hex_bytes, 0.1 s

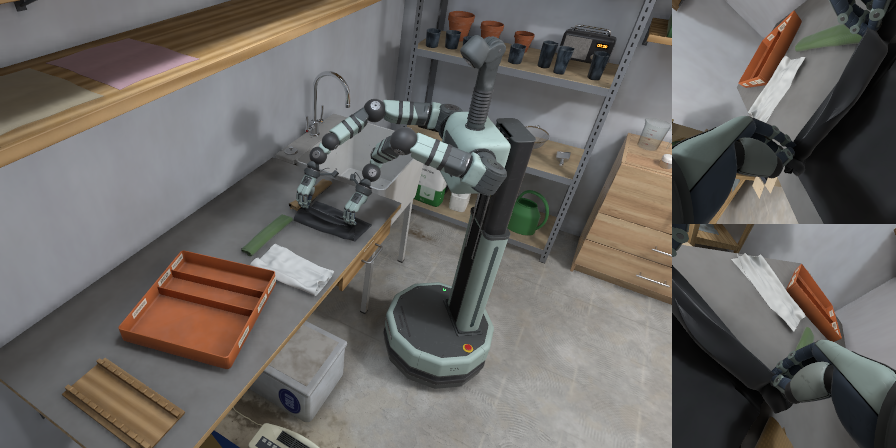R -82 1117 1526, -1 100 -1, -52 -1 -85, 0, tips 15 39 102, 19 47 105, 5 45 104, -11 42 102. L 92 1119 1434, 0 100 -3, 62 2 78, 0, tips 15 -45 99, 20 -51 106, 3 -45 104, -11 -43 102. Base. Camera 2039, 2 62 78, 100 -3 0

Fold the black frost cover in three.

800800800800800800FFF800800800800800800800800800800800800800800800800800800FFF800800800800800800800800800800800800800800800
